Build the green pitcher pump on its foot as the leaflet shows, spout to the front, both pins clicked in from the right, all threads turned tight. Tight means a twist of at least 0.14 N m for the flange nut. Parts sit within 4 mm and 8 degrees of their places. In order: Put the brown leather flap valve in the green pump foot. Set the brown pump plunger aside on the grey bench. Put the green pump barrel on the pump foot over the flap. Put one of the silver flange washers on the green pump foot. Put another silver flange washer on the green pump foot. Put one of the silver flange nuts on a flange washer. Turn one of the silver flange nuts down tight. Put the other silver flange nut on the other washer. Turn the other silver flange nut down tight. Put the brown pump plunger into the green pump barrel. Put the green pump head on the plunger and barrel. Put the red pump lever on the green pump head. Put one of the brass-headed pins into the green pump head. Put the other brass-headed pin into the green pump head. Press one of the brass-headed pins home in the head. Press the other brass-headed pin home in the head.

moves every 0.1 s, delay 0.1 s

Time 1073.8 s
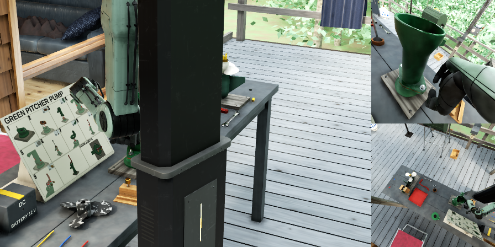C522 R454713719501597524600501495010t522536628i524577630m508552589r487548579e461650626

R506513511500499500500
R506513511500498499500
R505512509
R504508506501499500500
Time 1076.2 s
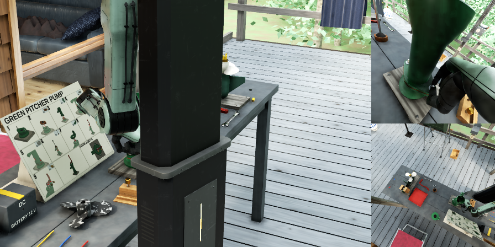C522 R457724725500597524600500498000t522541629i524568631m508552589r487548579e459650630

Rt500500499i500499500
Rt501507496i501493495m500500498r500500499
Rt502514492i503487491m500500496r500500496
Rt503520489i504482488
Rm500500496r500500496
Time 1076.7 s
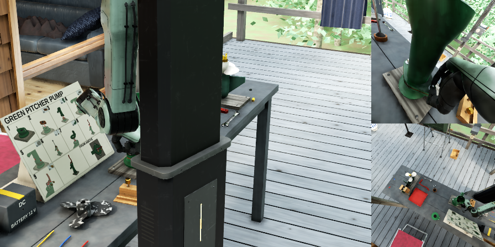C522 R457724725500597524600500498000t523541629i527568631m508552586r487548576e459650630

Rt502521489i501481487m500500496r500500497
Rm500500496r500500497
Rm500500496r500501497
hold
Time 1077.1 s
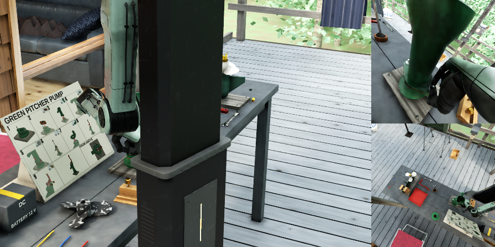C522 R457723725500597524600500498000t521541629i525568631m508552582r487548573e459650630

R500502500m500500496r500501497
R500505500
R500508500500503500500m500501497r500501497
R499510500499510500500
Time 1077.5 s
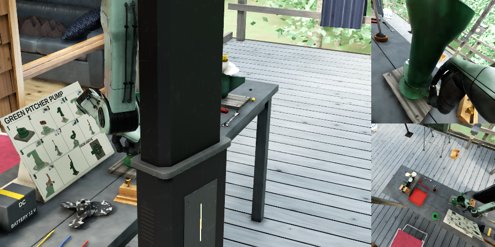C522 R457724725501597525600500497000t521541629i525568631m508552577r487550569e459650630

R499512500499515500500
R499512500499516500500i503481488m500501499r499501499
R499513499499516500500
R499513499498517500500
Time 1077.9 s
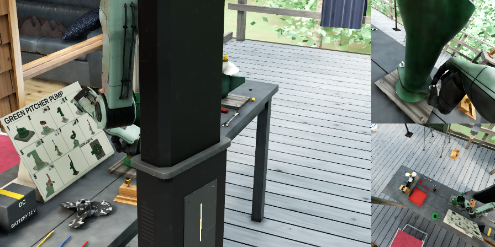C522 R457724725506597525597500475000t520542627i526568630m508554576r486551567e456649637

R499513499498517500500
R499512499499517500500
R500512499499517500500
R500512499498517501500
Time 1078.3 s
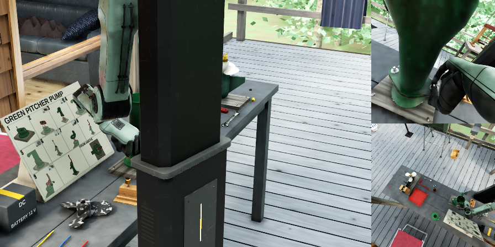C522 R457725725513597523587500451001t519542627i526569630m508554575r486551567e452646647

R499513499498518501500
R499513499499518501500
R499513498499518501500
R499513498499518500500
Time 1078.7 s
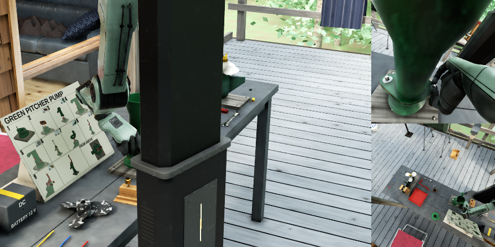C522 R457725725517597518572500431001t517542627i526569630m508554575r486551567e450642657

R499513498499514500500
hold
hold
R499502499t507515495i501484492
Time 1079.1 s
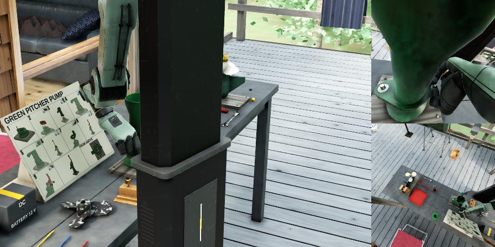C522 R457725725520597515561500421001t515542626i526569630m508554575r486551567e449639664

R498503498t502505499i500494498
R499502499t499500499i499501499
R500499498t498498499i496502499
Ri499502499
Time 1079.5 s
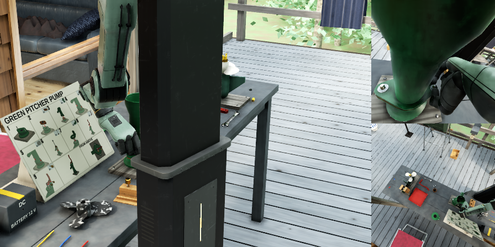C522 R457725725520597515561500420001t516542627i527569631m508554575r486551567e449639663

Rt499498499i499502500
Rt499497500i499504500
R500500501t502495501i498506500m500499505r500499504
Rt505496502m500499507r501497507
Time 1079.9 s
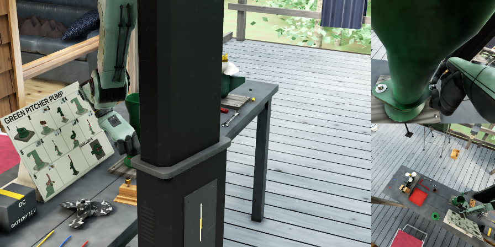C522 R457724725520597515561500420005t515539626i526573630m508554576r486551567e449640662

Rt506498502i498503500m500500507r501498509
Rm500500507r500499507
R501500500m500500506r500500505
Rt502500500m499499505
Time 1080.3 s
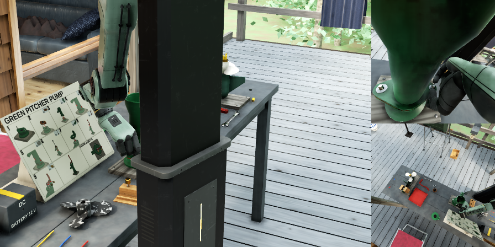C522 R457724725520597515560500420009t521536628i524577630m508553585r486549577e449639662

Rr500500502
Rm500500502
hold
hold
hold
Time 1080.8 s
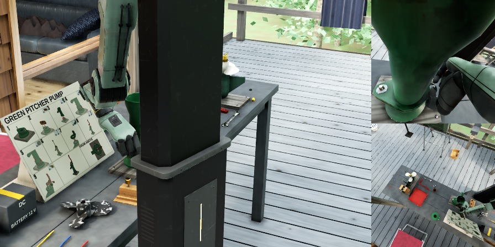C522 R457724725520597515560500420009t522536628i524577630m508553589r486549580e449640662

hold
hold
R500500499500495500500
R500500499500490500500
R500499499500486500500
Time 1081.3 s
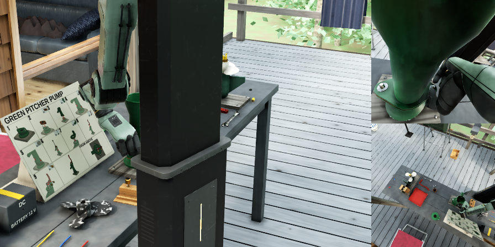C522 R457725725519597515565499424009t522536628i524577630m508553589r486549580e449640661

R500499500500484500500
R501500499500483500500
R501500500501483500500
R501500500501483500500
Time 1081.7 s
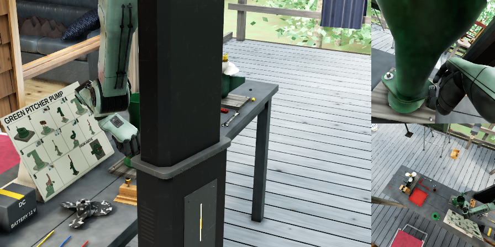C522 R457724725514597519581500442009t522536628i524577630m508553589r486549580e451644653

R501499500500483500500
R501499500500483500500
R501500499501483500500
R501500499501483500500
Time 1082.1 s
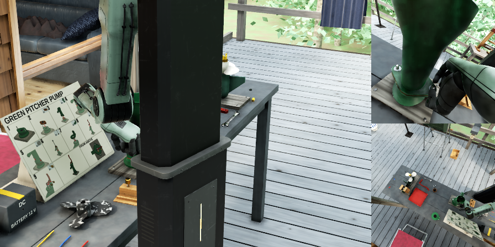C522 R457724725508597522594500465009t522536628i524577630m508553589r486549580e454647643

R501500500500484500500
R501500500500485500500
R501500500501486500500
R500500500501489500500
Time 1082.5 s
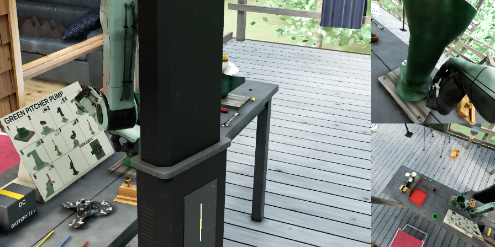C522 R457724725502597523599500490009t522536628i524577630m508553589r486549580e457649634

R500499500500492500500
R500499500500496500500
hold
hold
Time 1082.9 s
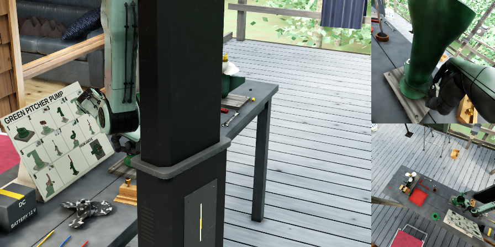C522 R457723725500597524600500500009t522536628i524577630m508553589r486549580e459650630

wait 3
Rt500503500i500497500
Rt500505500i501495500
hold
Ri501495500
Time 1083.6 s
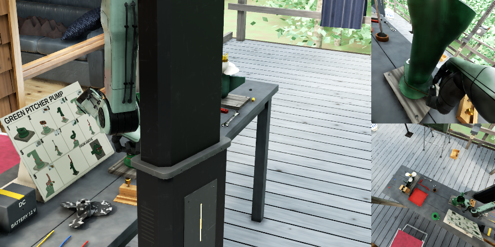C522 R457723725500597524600500499004t523539628i524573630m508553589r486549580e459650630

Ri500495500
Rt500497500
Ri500495500
Rt500499500i500500501
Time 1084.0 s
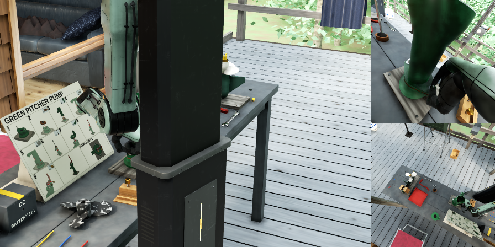C522 R457723725500597524600500499002t523539629i524568631m508553589r486549580e459650630

Rt500506498i501496498m500500499r500500499
Rt501513495i502490494m500500496r500500496
Rt502518491i503484489
Rt502519490i504483488m500500496r500500496
Rt502520490i503481488m500500496r500500497
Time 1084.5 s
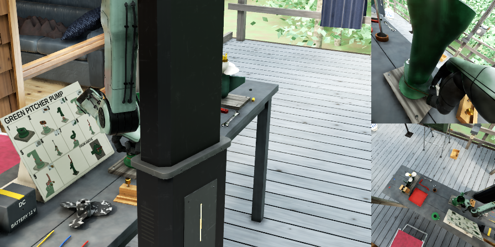C522 R457723725500597524600500499000t523541628i525568631m508553586r486549576e459650630

Ri503481488m500500496r500500497
Rm500500496r500501497
Rm500500496r500501497
R500501500
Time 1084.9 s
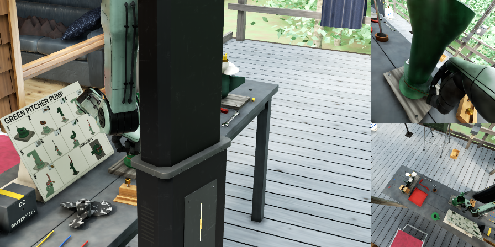C522 R457723725500597524600500499000t522541629i525568632m508553581r486549572e459650630

R500503500i504481487m500500497r500501497
R500505500
R500508500500503500500m500501497r500501498
R500511500500510500500
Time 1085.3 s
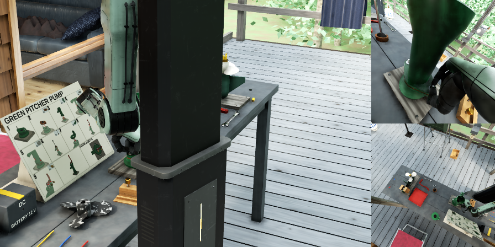C522 R457723725500597524600500499000t522541628i524568631m508553578r486551569e459650630

R499514500499515500500
R499515500499516500500
R499516500499516501500
R499517500498516501500
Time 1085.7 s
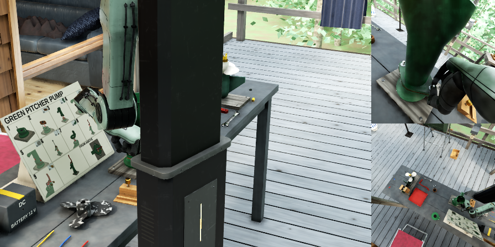C522 R457724725505597525598500479001t521541627i525568630m508554576r486551568e456649637

R499516500498516500500
R499517500498517500500
R499517499498517500500
R499518499499517501500
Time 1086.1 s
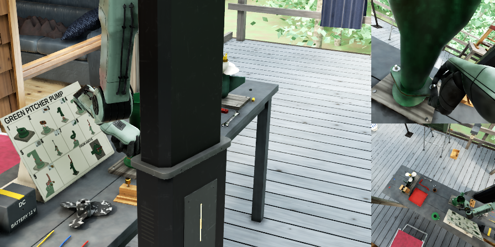C522 R457725725511597523590500456001t519541626i525569629m508554575r486551568e453646646

R499519499499518501500
R499519499498518501500
R498518498498517501500
R498518498499517501500
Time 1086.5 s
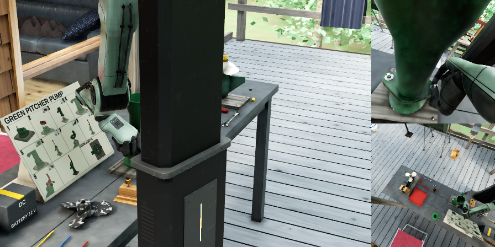C522 R457725725516597520576501435001t517541625i525569629m508554575r486551568e450642656

R498518498499514501500
hold
R498518497499503500500
hold
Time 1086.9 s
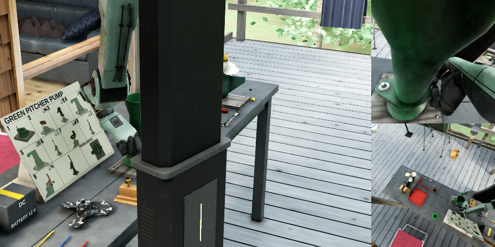C522 R458725725518597516564501423001t515541625i526569629m508554575r486551568e449640662

hold
R498504500500500500500t505510498i501489496
R498505498t500499500i500499500
R498504498500501500500i500501499
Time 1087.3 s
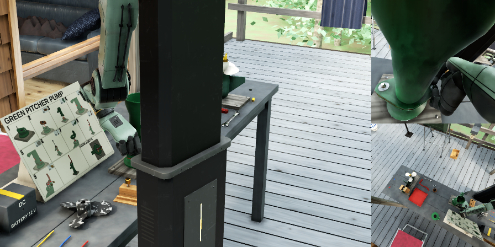C522 R458725725518597516564501423001t515541626i525569630m508554575r486551568e450640662

R497500497i500501499
Rt500498500i500502500
R499499499i500502500
Rt501497500i500504500m500500501r500500501
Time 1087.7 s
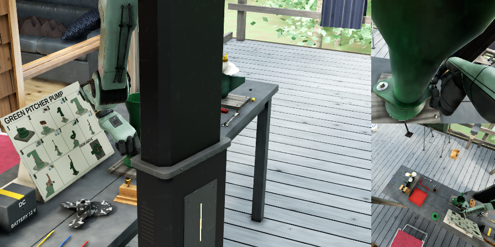C522 R457725725518597515563500422003t515540625i525570629m508554575r486551568e450640661

Rt504498502i499505501m500499507r500498506
Rt505498503i498505501r500497508
Rt505499503m500500507r500498508
Rt503499502m500500507r500500505
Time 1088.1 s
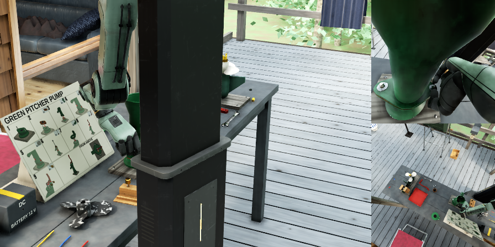C522 R457725725518597515563501422008t518537627i525575630m508553581r486549574e450640661

Rt502499501i500501501m500500506r500500503
Rm500500505r500500502
hold
hold
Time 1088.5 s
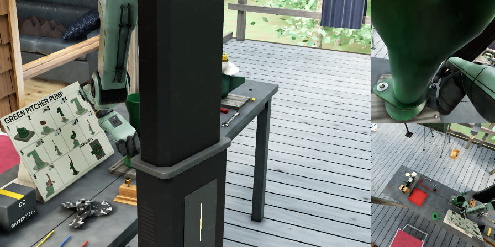C522 R457725725518597516563501422010t522536629i524577631m508553589r486548579e450640661

R500500500500495500500
R500500499500490500500
R500500499500487500500
R501500499500484500500
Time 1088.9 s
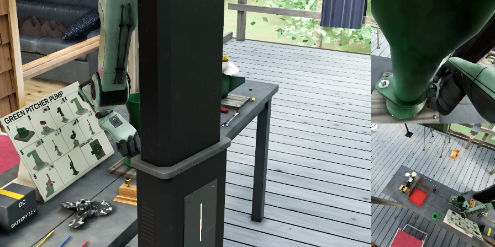C522 R457725725517597517569500427010t522536629i524577631m508553590r486548579e450642658

R501499500500483499500
R501500499500484499500
R501500499501484500500
R501500499501483500500
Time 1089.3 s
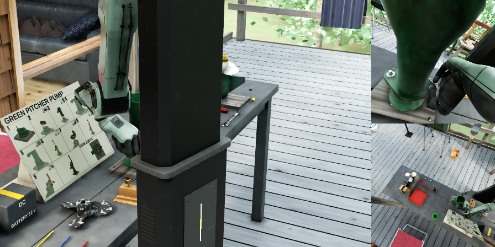C522 R457724725513597520584500446010t522536629i524577631m508553590r486548579e452645650

R501500500500483500500
R501500500500484500500
R500500500501485500500
R500500500501487500500
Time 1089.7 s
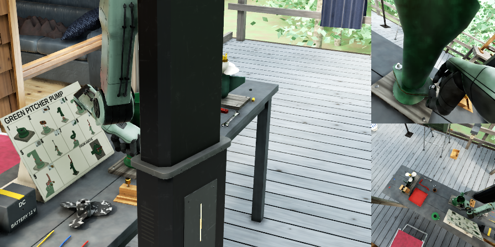C522 R457724725506597523596500473010t522536629i524577631m508553590r486548579e456648638

R500500500500490500500
R501499500500492499500
hold
R500500500501499500500
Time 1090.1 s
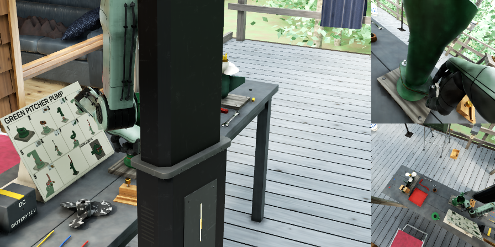C522 R457724725504597523599500487010t522536629i524577631m508553590r486548579e457649635

hold
hold
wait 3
Rt500504500i500496500
Rt500505500i500495500
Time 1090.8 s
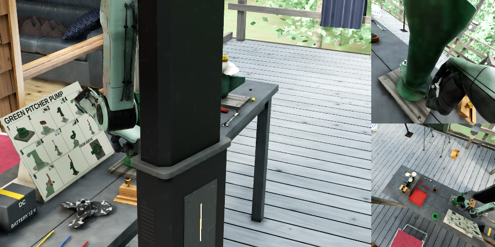C522 R457724725503597524599500487010t522536629i524577631m508553590r486548579e458649634

Ri500495500
Ri501495500
Ri501495500
Ri501495500
